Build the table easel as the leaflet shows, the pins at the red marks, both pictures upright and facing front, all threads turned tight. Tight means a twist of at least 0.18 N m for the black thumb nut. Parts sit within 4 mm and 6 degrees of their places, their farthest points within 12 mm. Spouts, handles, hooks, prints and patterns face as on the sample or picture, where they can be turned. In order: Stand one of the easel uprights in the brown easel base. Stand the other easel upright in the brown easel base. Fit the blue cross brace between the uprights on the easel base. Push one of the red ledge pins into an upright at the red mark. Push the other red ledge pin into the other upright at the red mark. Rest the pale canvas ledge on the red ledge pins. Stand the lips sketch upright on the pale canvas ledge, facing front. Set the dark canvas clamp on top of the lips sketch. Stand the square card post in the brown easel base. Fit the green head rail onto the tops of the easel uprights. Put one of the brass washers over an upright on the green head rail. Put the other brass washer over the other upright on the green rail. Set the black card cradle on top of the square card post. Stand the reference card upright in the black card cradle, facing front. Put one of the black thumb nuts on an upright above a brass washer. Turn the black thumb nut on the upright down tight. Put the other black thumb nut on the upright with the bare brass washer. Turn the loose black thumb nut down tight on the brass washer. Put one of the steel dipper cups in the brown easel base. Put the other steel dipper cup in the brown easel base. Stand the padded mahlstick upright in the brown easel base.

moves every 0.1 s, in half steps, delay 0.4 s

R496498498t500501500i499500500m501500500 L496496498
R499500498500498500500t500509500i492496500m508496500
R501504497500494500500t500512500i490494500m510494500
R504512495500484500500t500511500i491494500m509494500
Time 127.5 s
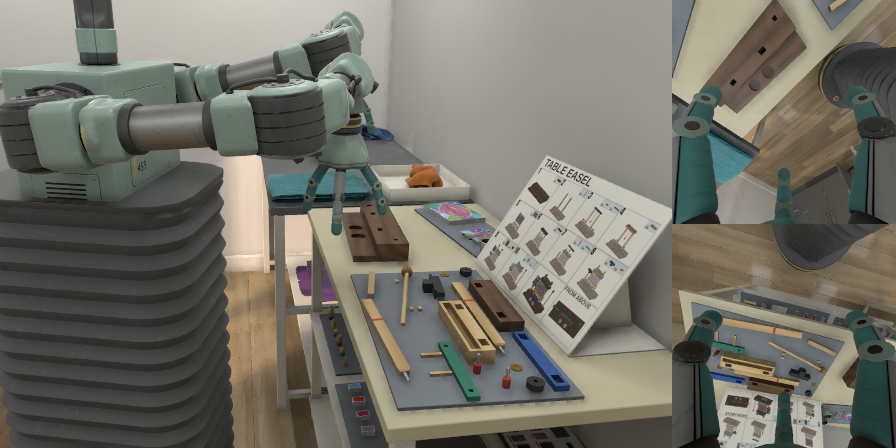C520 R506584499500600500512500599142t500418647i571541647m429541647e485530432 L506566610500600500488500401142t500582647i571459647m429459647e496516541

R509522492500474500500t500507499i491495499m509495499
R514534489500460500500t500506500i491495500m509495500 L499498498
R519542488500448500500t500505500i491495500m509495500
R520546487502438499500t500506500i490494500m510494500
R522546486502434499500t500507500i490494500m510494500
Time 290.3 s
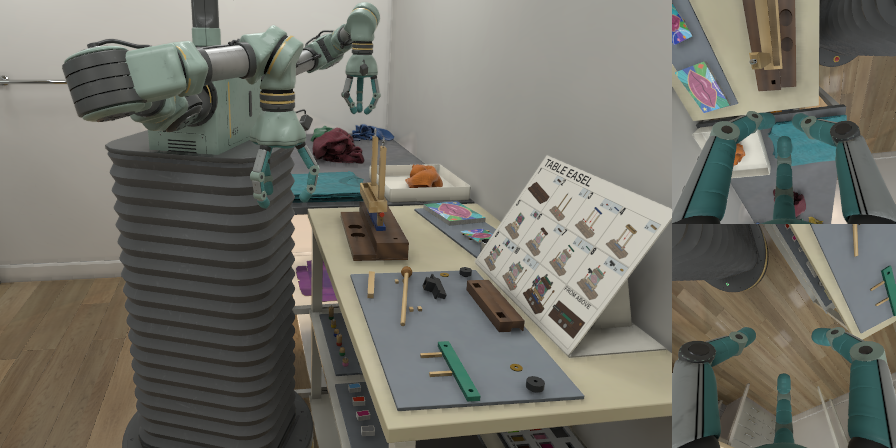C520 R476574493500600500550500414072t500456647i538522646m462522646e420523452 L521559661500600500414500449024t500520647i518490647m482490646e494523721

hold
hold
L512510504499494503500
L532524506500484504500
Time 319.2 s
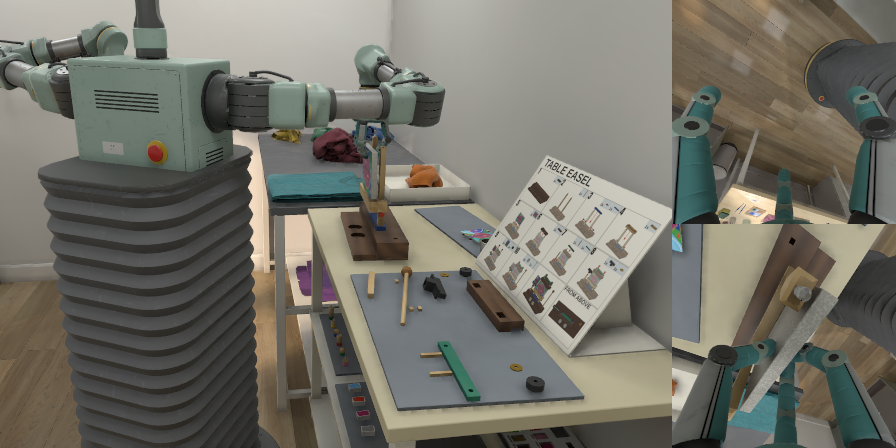C520 R525585627500600497400500492008t500482645i505507642m495507642e548542564 L349574650500600499595500467142t500582646i572459646m428459646e285532627

R501502494503500501500
hold
hold
hold
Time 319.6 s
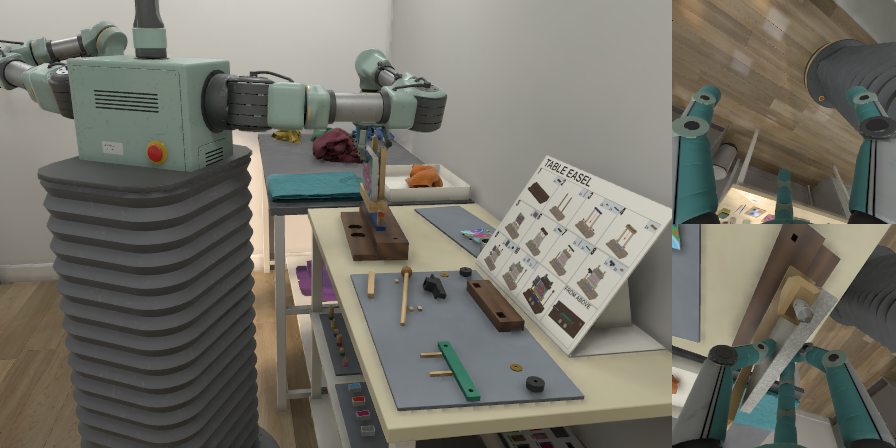C520 R525588625500600501400500492008t500482645i505507642m495507642e549544560 L349574650500600499595500467142t500582646i572459646m428459646e285532627

Rt500523487i481486483m519486483
Rt500508496i493495495m507495495
Rt500499500i501500500m499500500
Rt500498500i502501500m498501500
Rt500497500i502501500m498501500
Rt500497500i503501500m497501500
Rt500493501i512504503m488504503
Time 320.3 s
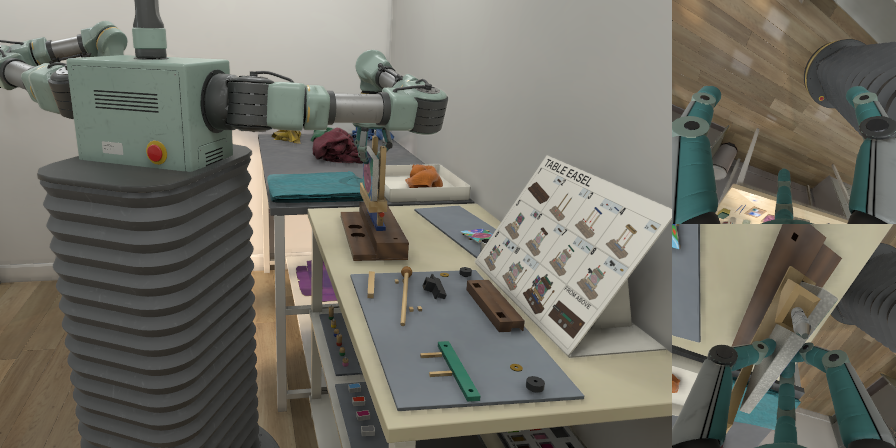C520 R525588625500600502400500492009t500482645i506508642m495508642e549545559 L349574650500600499595500467142t500582646i572459646m428459646e285532627

Ri513504504m487504504
Rt500498500i511503503m489503503
Rm494502502
Ri503501501m496501501
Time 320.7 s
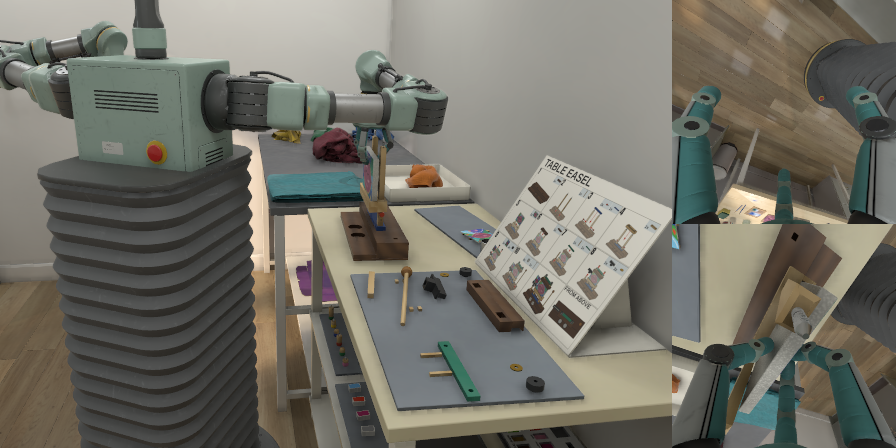C520 R525588625500600502400500492015t500478646i508509642m492509642e549545559 L349574650500600499595500467142t500582646i572459646m428459646e285532627

Rt500500501i502501501
hold
Ri501500500
hold
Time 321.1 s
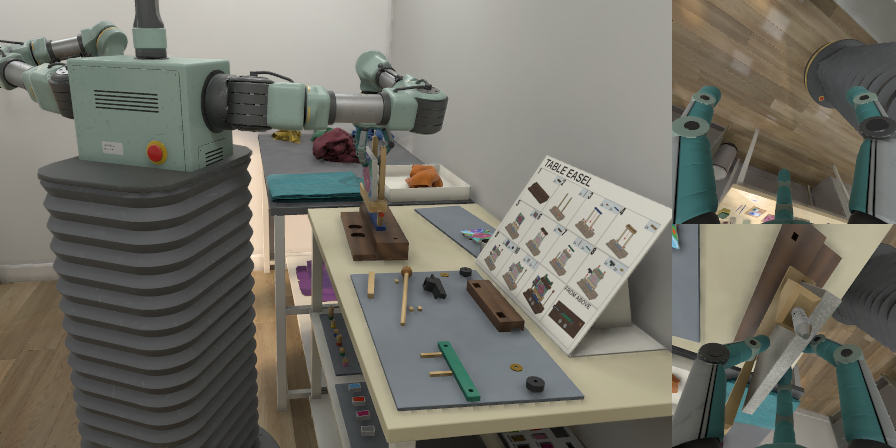C520 R525588625500600502400500492035t500473646i521513646m479513646e549545559 L349574650500600499595500467142t500582646i572459646m428459646e285532627

hold
R500478496t500492500i507504500m493504500
R500456496t500484500i514508500m486508500
R498416497t500480500i518510500m482510500
R501388494
R518370479502504503500
R540376455507510507500
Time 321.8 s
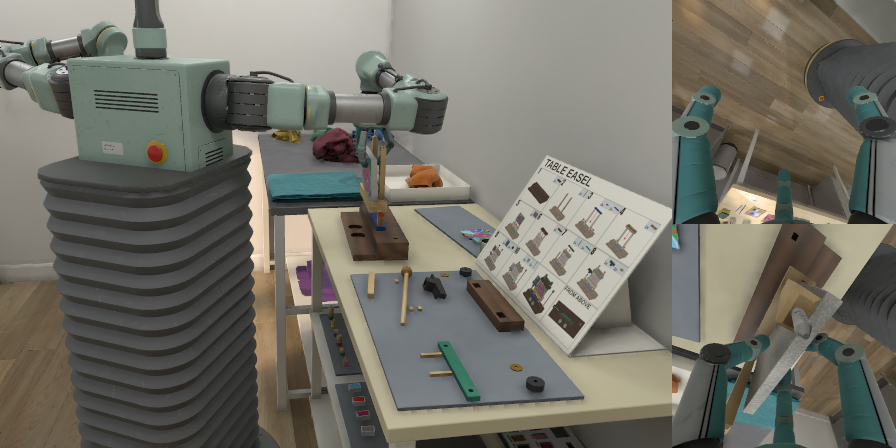C520 R525588625500600502400500492041t500471647i524514647m476514647e549545559 L349574650500600499595500467142t500582646i572459646m428459646e285532627

R573410425510514512500e515458405
R598450400513518513500e519494374
R611494384510514512500
R614524378508512509500
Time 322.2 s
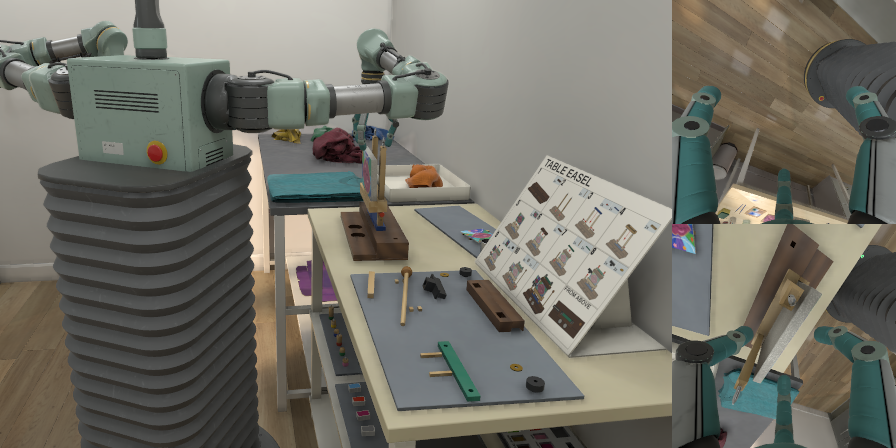C520 R526573624500600502400500492079t500452647i541524647m459524647e549535560 L349574650500600499595500467142t500582646i572459646m428459646e285532627

R610548378
R603560378
R595568378
R589572375499498498500
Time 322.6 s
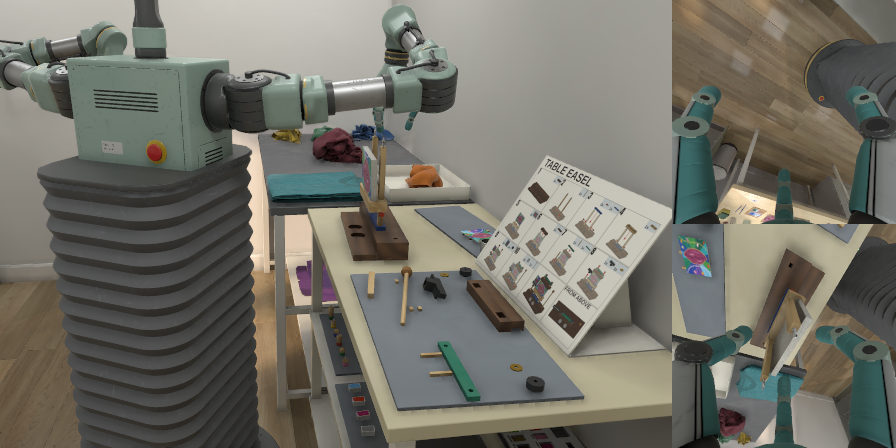C520 R539562611493599509400493500081t500452647i542524647m458524646e551531542 L349574650500600499595500467142t500582646i572459646m428459646e285531627

R583578374498496497500
R578582372495494496500
R570584372495494496500
R565588371494494494500
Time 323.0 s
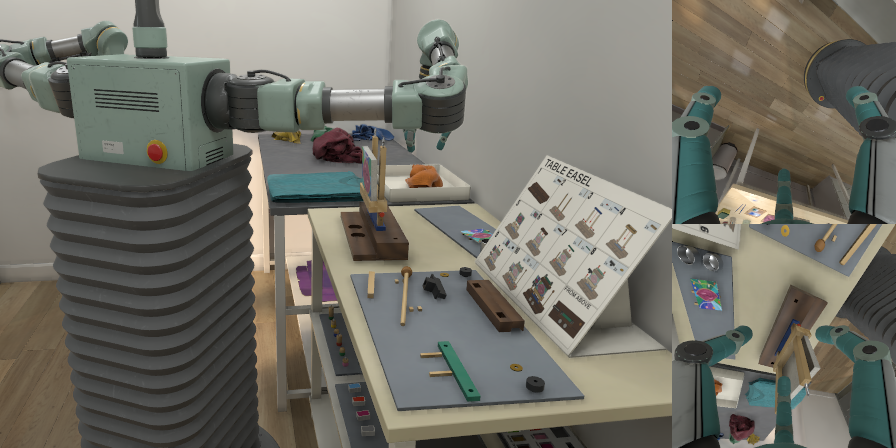C520 R556571591491599511400491503081t500452647i542524647m458524646e550537520 L349574650500600499595500467142t500582646i572459646m428459646e285531627

R557590369496492493500e464512421 Le502502503
R551592368496492493500e463518426 Le502502503
R546594367496492493500
R540596368493492493500
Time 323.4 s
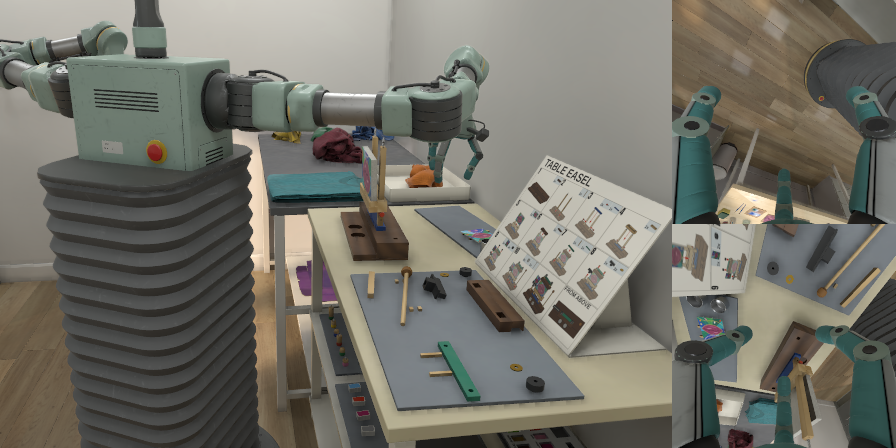C520 R569584570492599509400492501081t500452647i542524647m458524646e545538502 L349574650500600499595500467142t500582646i572459646m428459646e285531627

R532598368493492493500
R527596371493490493500e463530450
R519588381494492494500e464534454
R512574400496492493500
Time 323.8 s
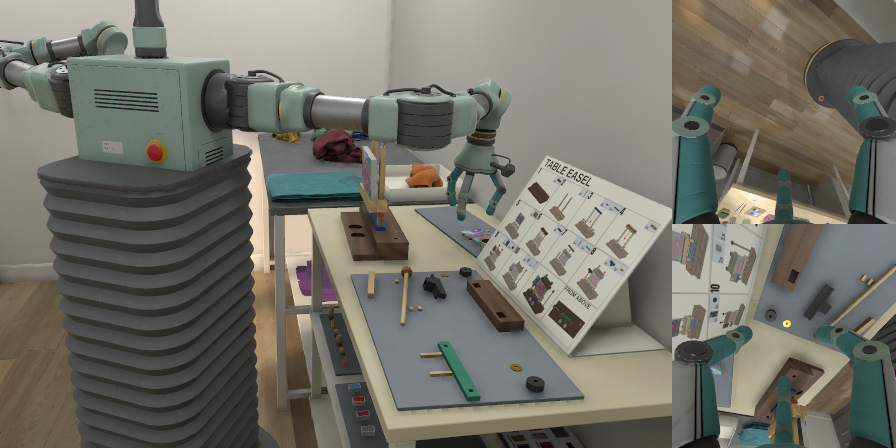C520 R578599549495600506400495497081t500452647i542524647m458524646e538540489 L349574650500600499595500467142t500582646i572459646m428459646e285532627

R505554426
R503536448498496497500
hold
R500506488
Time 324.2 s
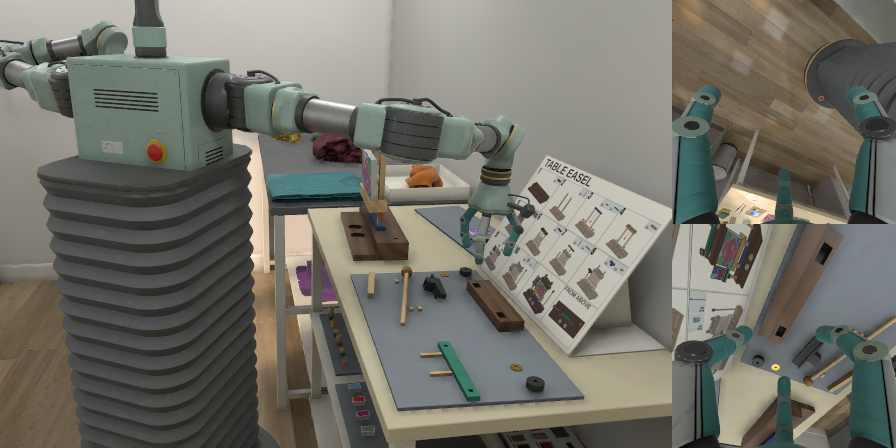C520 R583616528498600502400498492081t500452647i542524647m458524646e532545481 L349574650500600499595500467142t500582646i572459646m428459646e285532627

hold
hold
hold
hold
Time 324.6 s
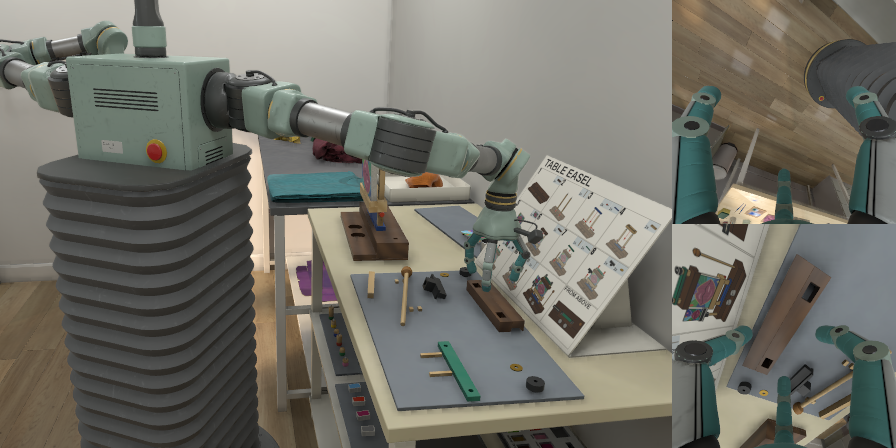C520 R584623518500600501401500490081t500452647i542524647m458524646e529548477 L349574650500600499595500467142t500582646i572459646m428459646e285531627

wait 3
R498496501
R497496502
hold
R497496499
hold
hold
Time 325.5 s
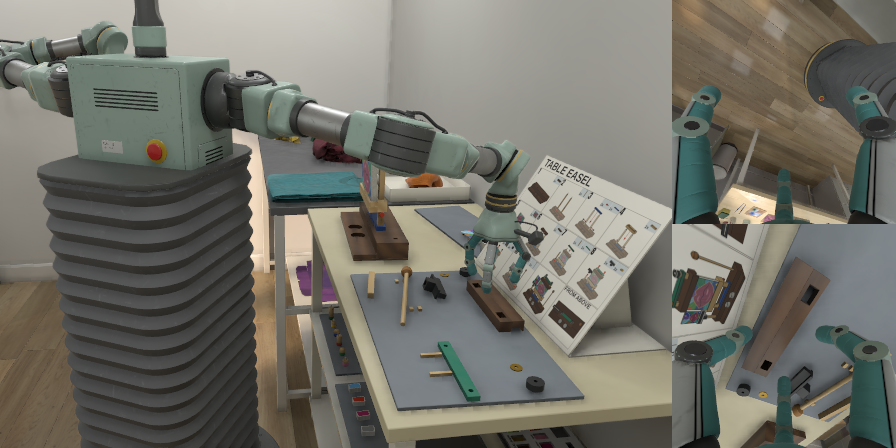C520 R584624518500600500401500490081t500452647i542524647m458524646e529548477 L349574650500600499595500467142t500582646i572459646m428459646e285531627

R499516498
R499536498
R499560498500498500500
R499570498500496500500e510524515
R499564498e510524515
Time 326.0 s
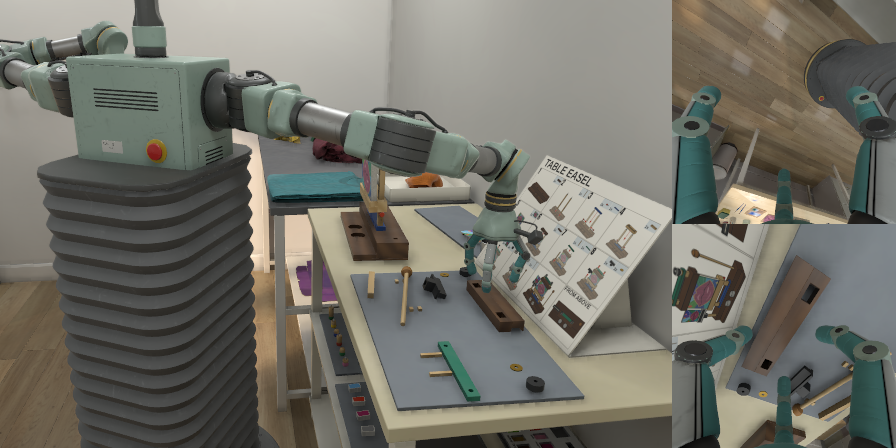C520 R584624518500600500401500490081t500452647i542524647m458524646e529548477 L349574650500600499595500467142t500582646i572459646m428459646e285531627

R499548498e504522510
R499526498
hold
hold
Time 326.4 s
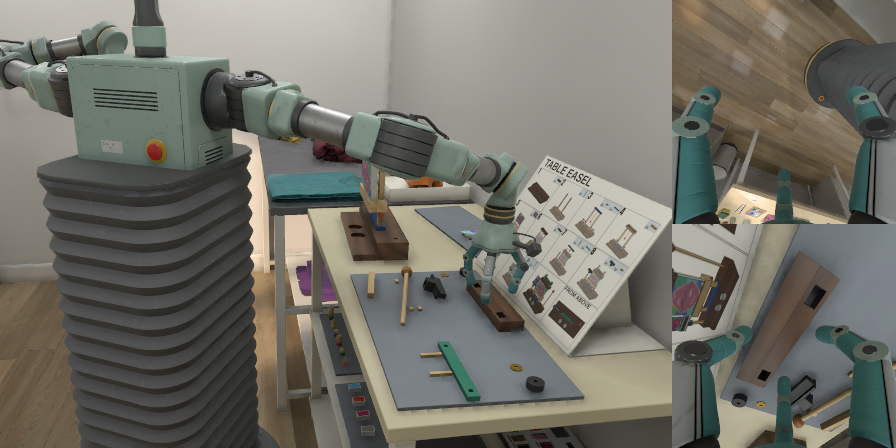C520 R584631518499600500401500489081t500452647i542524647m458524646e530550479 L349574650500600499595500467142t500582646i572459646m428459646e285531627

hold
hold
Rt500508499i493496500m507496500
Rt500512499i490494500m510494500
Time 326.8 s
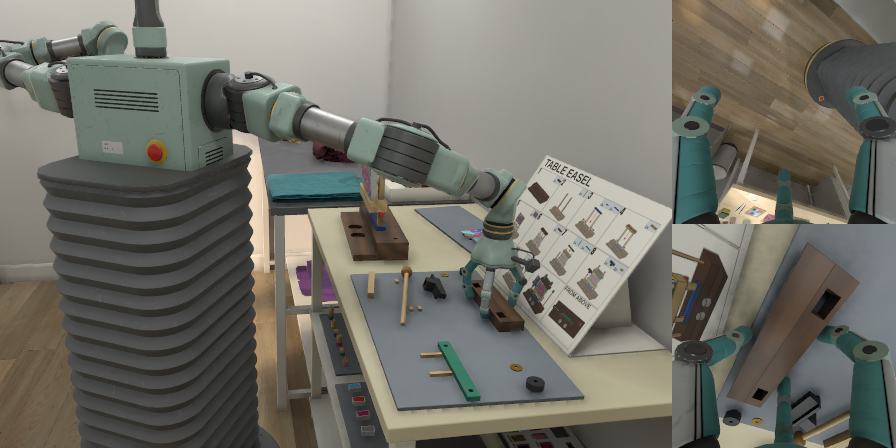C520 R584638518500600500401500488081t500452647i542524647m458524646e531553480 L349574650500600499595500467142t500582646i572459646m428459646e285532628

Rt500511500i490494500m510494500
Rt500503499i496498499m503498499
Rt500507498i493494498m507494498
Rt500512497i488491496m512491496
Ri490491497m511491497
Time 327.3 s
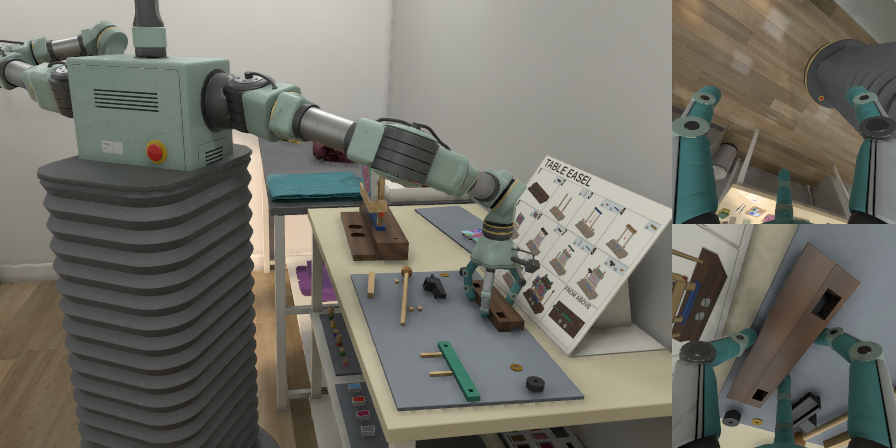C520 R584638518500600500401500488067t500458647i536521647m464521647e531553480 L349574650500600499595500467142t500582646i572459646m428459646e285532628

Rt500517497i490489497m510490497
Rt500515497i489491497m510491497
hold
hold
Ri494490497m507490497
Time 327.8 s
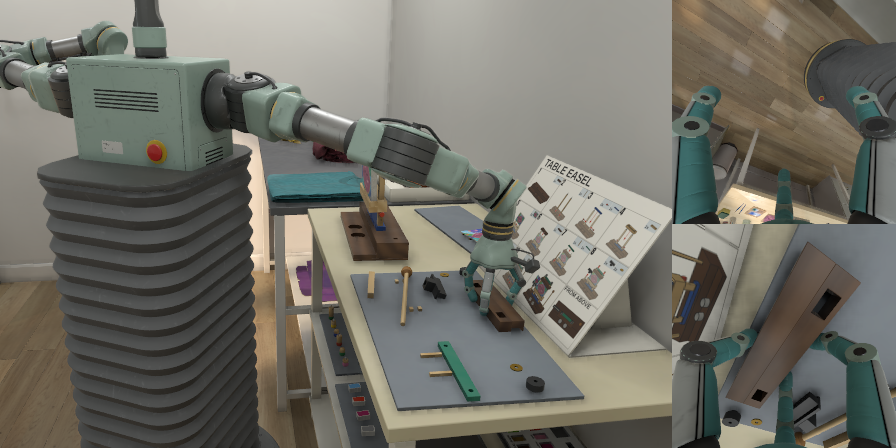C520 R584638518500600500401500488059t500458646i529520645m471520645e531553480 L349574650500600499595500467142t500582646i572459646m428459646e285532628

R497494499
R497480499i493491497m507491497
R497458502499502498500
R494424516501508497500
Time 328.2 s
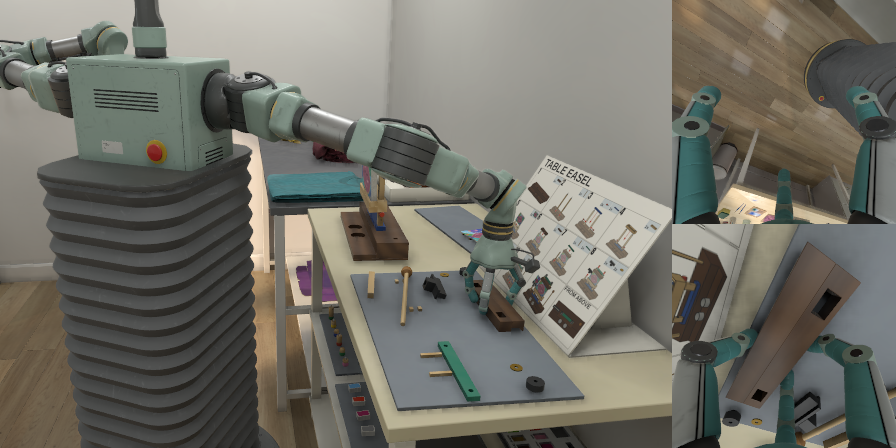C520 R584638518500600500401500488055t500459647i525520645m474520645e531553480 L349574650500600499595500467142t500582646i572459646m428459646e285532628

R490396537501518497500e496462490
R483384570501536494500e507460503
R478386599503554493500
R473396621503572493500
R472400631505584492500
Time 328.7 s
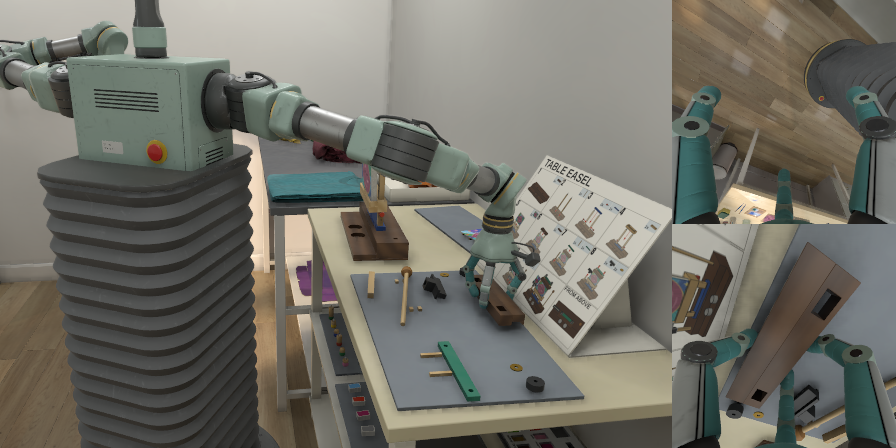C520 R584633518500600500401500489055t500459647i525520645m474520645e530551479 L349574650500600499595500467142t500582646i572459646m428459646e285532628

R473404633506594494500
R473406633507602493500e544472574
R472408631510608494500
R472412631511612495500
